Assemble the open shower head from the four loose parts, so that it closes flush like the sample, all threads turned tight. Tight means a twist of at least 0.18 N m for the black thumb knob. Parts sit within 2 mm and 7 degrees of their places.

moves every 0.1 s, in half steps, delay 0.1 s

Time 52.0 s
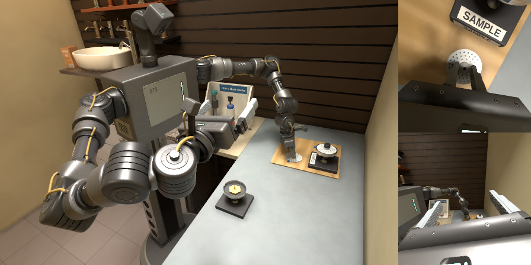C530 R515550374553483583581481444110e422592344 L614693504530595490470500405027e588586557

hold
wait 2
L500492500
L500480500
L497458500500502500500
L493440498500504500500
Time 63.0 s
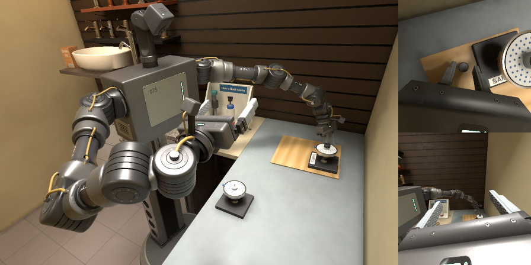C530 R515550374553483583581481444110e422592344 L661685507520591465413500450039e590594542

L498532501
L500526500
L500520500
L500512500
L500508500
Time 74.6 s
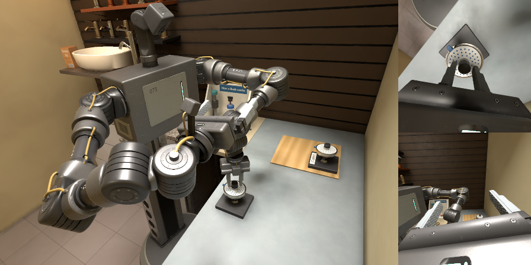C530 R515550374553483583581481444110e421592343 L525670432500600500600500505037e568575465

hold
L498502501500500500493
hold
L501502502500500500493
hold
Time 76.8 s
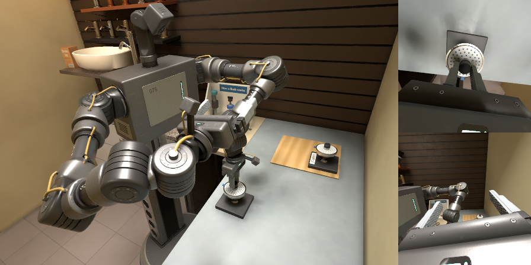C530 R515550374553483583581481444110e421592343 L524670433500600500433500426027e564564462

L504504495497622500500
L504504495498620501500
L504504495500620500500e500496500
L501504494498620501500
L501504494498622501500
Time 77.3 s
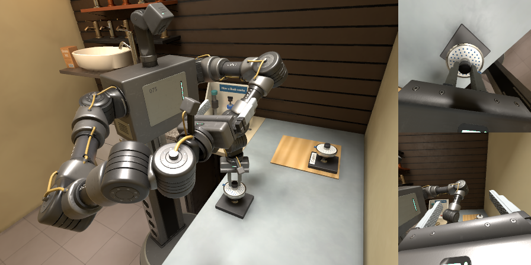C530 R515550374553483583581481444110e421592343 L524670433500600501402500520027e562560460

L501504494498622501500e500502500
L501504494498620501500
L499504496498622501500
L499504496500622500500e495498496
L499504496500622500500e504508502
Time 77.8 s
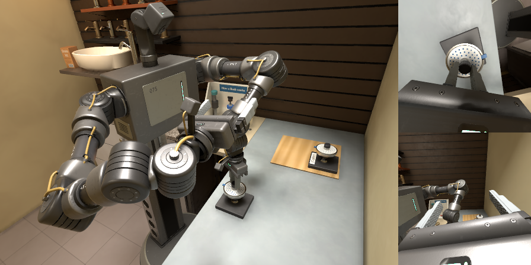C530 R515550374553483583581481444110e421592343 L525670433500600500468500595027e561559460

L498504497498620501500
L498504497500622500500
L499504498500598500500
L499504498500554500500
hold
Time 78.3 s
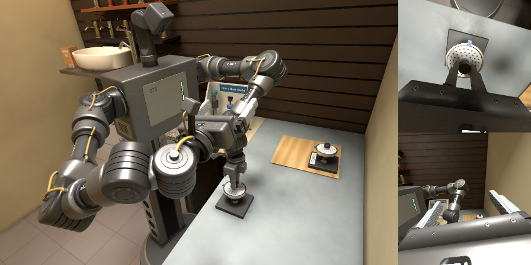C530 R515550374553483583581481444110e421592343 L525670433500600500556500583027e561559459

hold
hold
L499504498501500502510
L499504498501500502508
hold
hold
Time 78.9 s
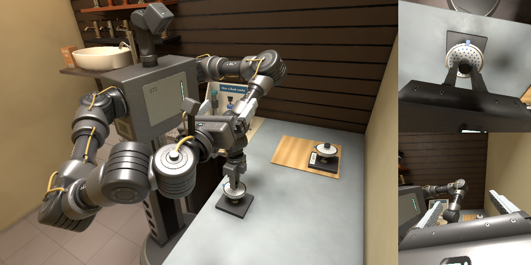C530 R515550374553483583581481444110e421592343 L525670433500600500559500581029e560559459

L500502500499474498500
L500502503499430498500
L500502503500396500500e510512507
L501502502500384500500
L500502500500380500500
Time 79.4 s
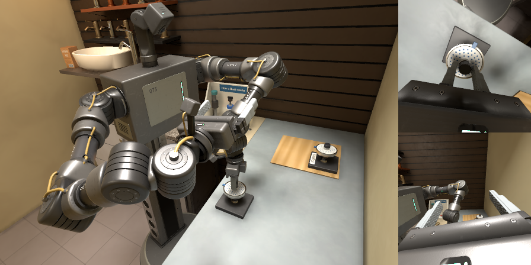C530 R515550374553483583581481444110e421592343 L525670433500600500523500597035e562560460

L500502500500380500500
L500502500500380500500
L500502500500382500500e510516507
L500502500500382500500
L500502500499382498500
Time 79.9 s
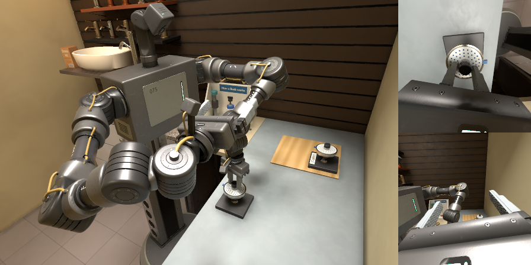C530 R515550374553483583581481444110e421592343 L525670433500600500428499570035e565566462

L500504500499382498500
L500502500500380500500e506512505
L500502500500380500500
L500500500500380500500
L500502500500380500500
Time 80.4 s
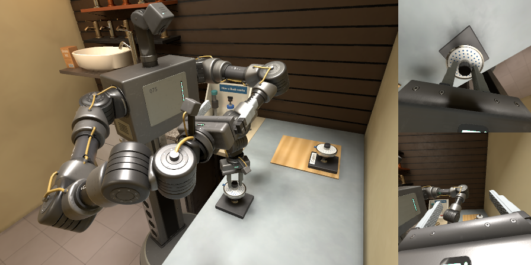C530 R515550374553483583581481444110e421592344 L525670432500600500403500475035e567570463

L498502501500382500500
L500502503500380500500
L501502502500380500500e504516502
L500502500500380500500
Re500500500 L500502500500380500500e498494497
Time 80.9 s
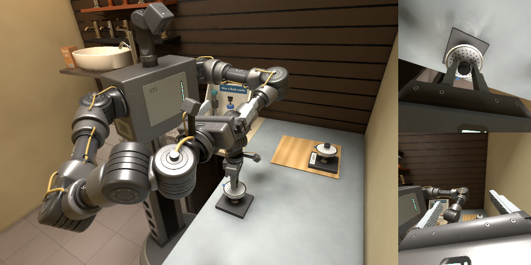C530 R515550374553483583581481444110e421592343 L525670433500600500472500404035e568575465

L498504501500382500500e496488495
L500502500500382500500
L500502500500382500500
L500502500500380500500e499494498
L500502500500380500500
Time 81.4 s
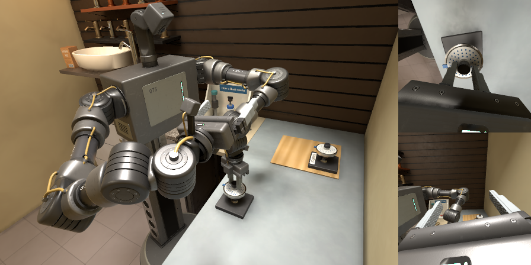C530 R515550374553483583581481444110e421592343 L525670433500600500568500426035e569576465

L500500500500380500500e499498498
L498502501500406500500
L500502500500450500500
hold
L501502502500498500500
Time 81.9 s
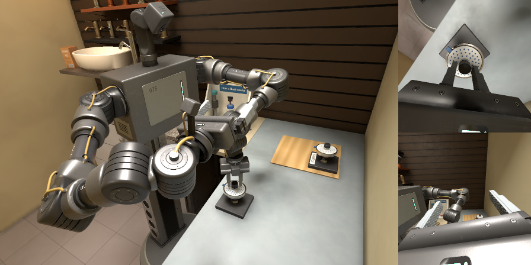C530 R515550374553483583581481444110e421591344 L524670432500600500600500501035e568577465

L501502502500500500493
hold
L500502500
hold
L502502499500500500493
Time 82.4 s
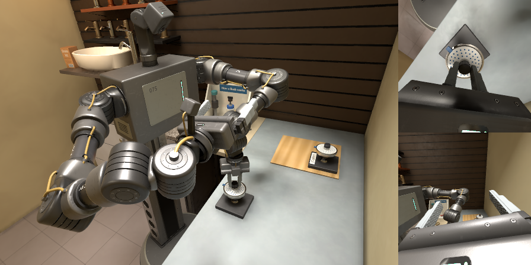C530 R515550374553483583581481444110e421591344 L524670433500600500600500502028e568577465

hold
hold
hold
L503502500500524500493
L503502500500570500504
L503502500500606500500e496478495
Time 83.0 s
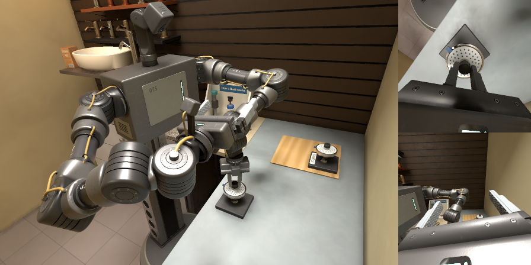C530 R515550374553483583581481444110e421591344 L524670433500600500600500497027e568577465

L503502500500620500500
L503502500500622500500
L503502500500622500500
L504502499500624500500e492472493
L504502499500622500500
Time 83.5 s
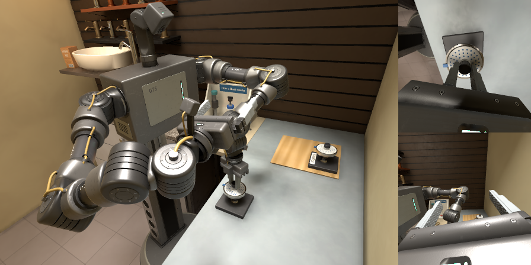C530 R515550374553483583581481444110e421591343 L524670433500600500554500416027e567573464

L504502499500622500500
L503502498500622500500
L503502498500624500500
L503502498499624498500e490474493
L505502496499622498500
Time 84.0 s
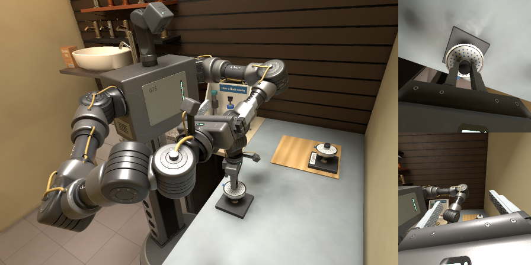C530 R515550374553483583581481444110e421591343 L524670433500600500464500407027e566568463

L505502496499622498500
L504502495499622498500e490474493
L502502496499624498500
L502502496499624498500
L502500496500622500500
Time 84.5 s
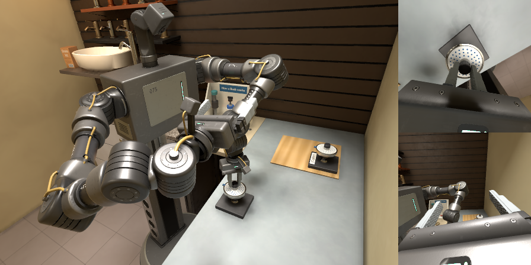C530 R515550374553483583581481444110e421592343 L524670433500600500400500495027e563562461

L501500494500622500500e500492500
L501500494498622501500
L499500496498622501500
L499500496498622501500e501498502
L499500496500622500500
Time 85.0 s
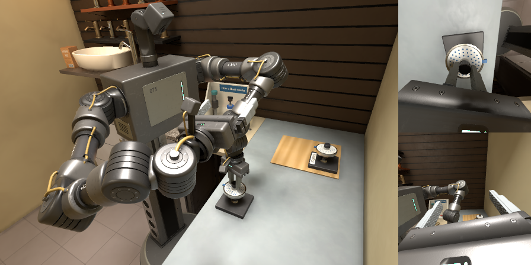C530 R515550374553483583581481444110e421592343 L525670433500600500445500584027e561560460

L500500497500624500500
L500500497500624500500
L499500498500622500500
L499500498500596500500
L499500498500552500500
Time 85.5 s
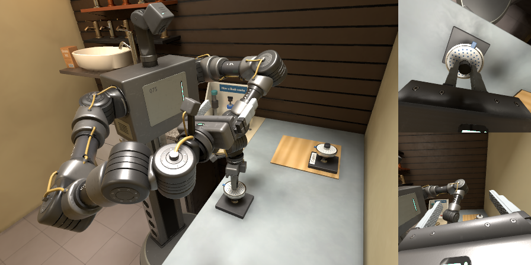C530 R515550374553483583581481444110e421592343 L525670433500600500545500589027e560558459

L499500498500516500500
hold
hold
L500500500500500500510
L500500500500500500508
hold
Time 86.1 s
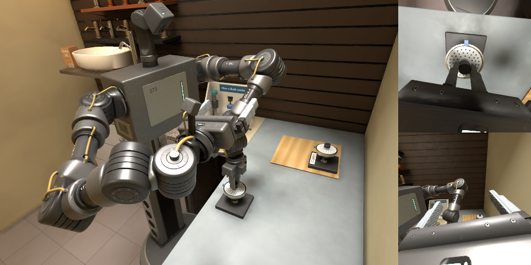C530 R515550374553483583581481444110e421592343 L525670433500600500564500577027e559557458

hold
L500502500500492500500
L500502500500454500500
L500502500500410500500
L501504502500384500500e514514509
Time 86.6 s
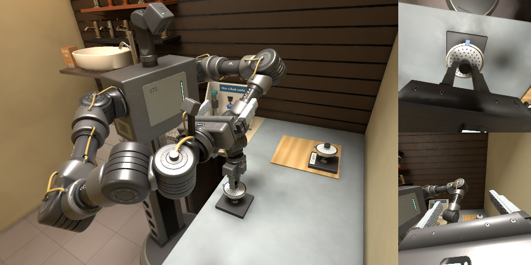C530 R515550374553483583581481444110e421592343 L525670432500600500561500579035e560558459

L500502500500380500500
L500502500500380500500
L498502501500380500500
L500504503500380500500
L500502500500378500500e510514507
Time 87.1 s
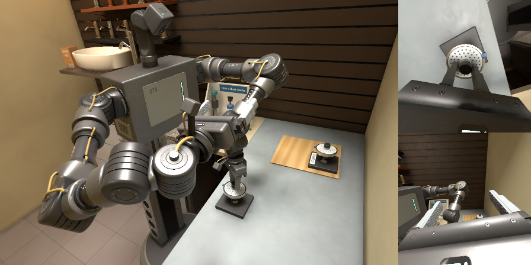C530 R515550374553483583581481444110e421592343 L525670433500600500459500591035e563563461

L500502500500378500500
L500502500499380498500
L500502500499380498500
L500502500500380500500
L500502500500380500500e506516505
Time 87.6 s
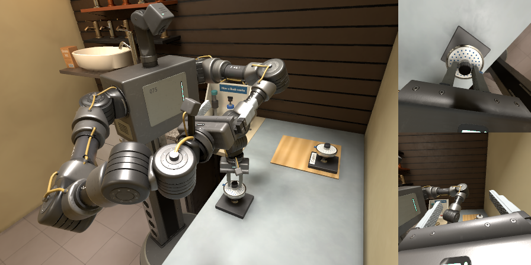C530 R515550374553483583581481444110e421592343 L525670433500600500400500510035e566568463

L500502500500380500500
L500502500500380500500
L500502500500380500500e506514505
L500502503500378500500
L500502500500378500500
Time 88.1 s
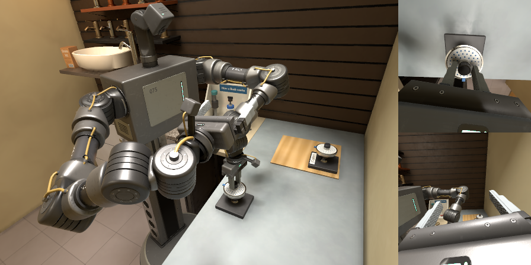C530 R515550374553483583581481444110e421592343 L525670433500600500441500419035e568573464

L498504501500380500500
L500502500500380500500e503514500
Re504502499 L501502502500380500500e498492497
L500502500500378500500e498490497
L499498498500378500500
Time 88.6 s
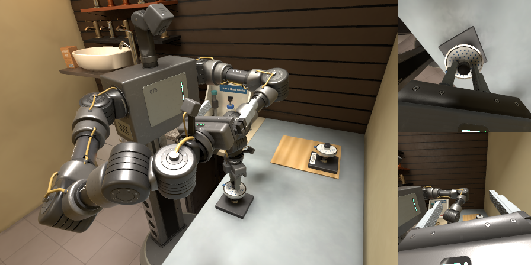C530 R515551374553483583581481444110e421592343 L525671433500600500540500408035e568576465

L498504501500380500500e500508500
L501502502500380500500e499490498
L501502502500386500500
L500502500501426502500
L500502500500468500500
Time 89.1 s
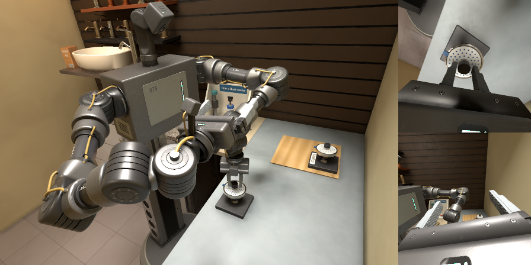C530 R515550374553483583581481444110e421591344 L525670433500600500599500487035e568575465

L500502500500494500500
L500502500500500500493
hold
L500502500500500500493
L501502502500500500493
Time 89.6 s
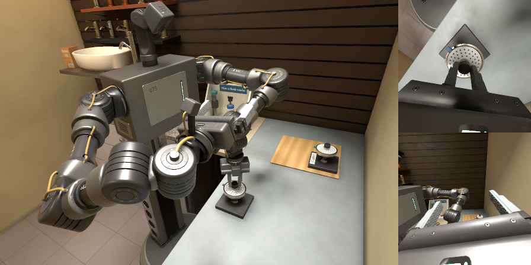C530 R515550374553483583581481444110e421591344 L524670433500600500600500501028e568576465

hold
L501502502500500500493
L501502502500508500504
L501502502500546500500e499484496
L503502500500590500500
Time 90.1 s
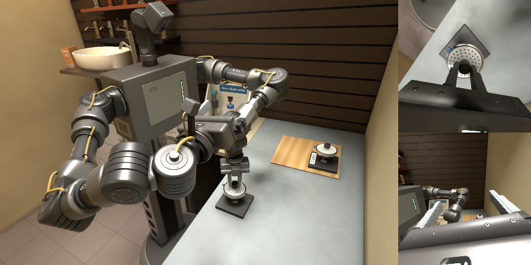C530 R515550374553483583581481444110e421591344 L524670433500600500600500497027e568576465

L503502500500616500500
L503502500500622500500
L503502500500624500500e492476493
L503502500500622500500
L504502499500624500500
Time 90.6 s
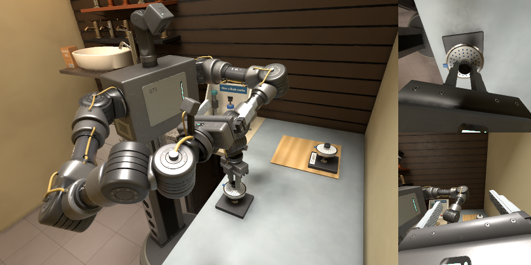C530 R515550374553483583581481444110e421592344 L524670433500600500553500415027e567572464

L504502499500622500500e494472495
L504502499500622500500
L503500498500622500500
L505500496500622500500
L505500496500622500500e491474494
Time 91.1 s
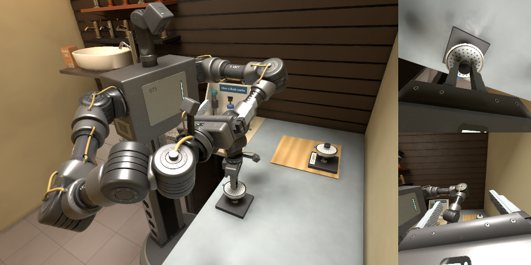C530 R515550374553483583581481444110e421592344 L524670433500600500454500411027e565567462

L505500496499624498500
L504500495497624500500
L504500495497622500500e487474492
L504500495497622500500
L501500494498622501500e497492500
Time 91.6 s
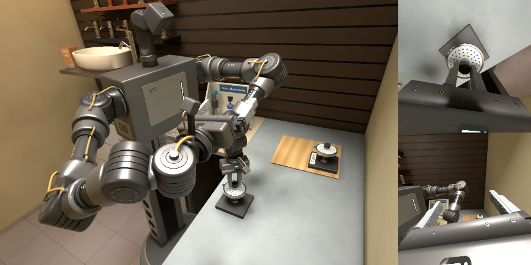C530 R515550374553483583581481444110e421592344 L524670433500600500400500496027e562562460

L501500494498622501500
L501500494498622501500
L499500496498622501500e501500502
L499500496500624500500
L499500496500622500500
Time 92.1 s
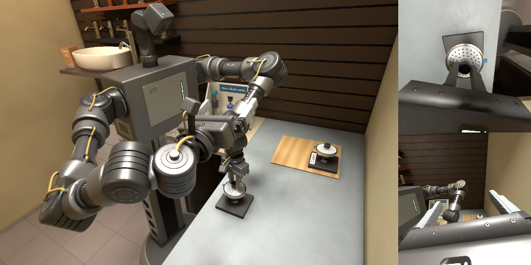C530 R515550374553483583581481444110e421592344 L525670433500600500446500584027e561560460

L499500496500622500500e504500502
L498500497500624500500
L499500498500624500500
L499500498500616500500
L499500498500576500500
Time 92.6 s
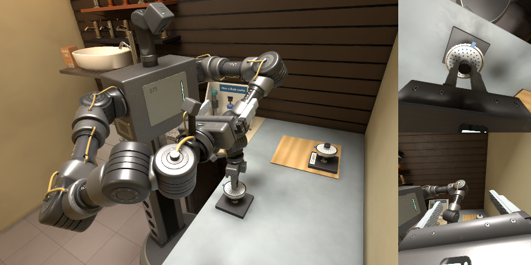C530 R515550374553483583581481444110e421592344 L525670433500600500546500589027e561560459

hold
hold
hold
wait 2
L500500500500500500510
L500500500500500500508
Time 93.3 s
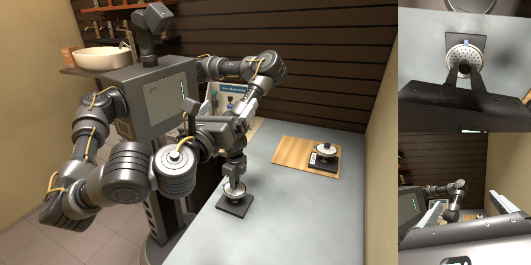C530 R515550374553483583581481444110e421592344 L525670433500600500565500576027e560559459

hold
hold
L500502500500492500500
L500502500500454500500
L500502500500412500500
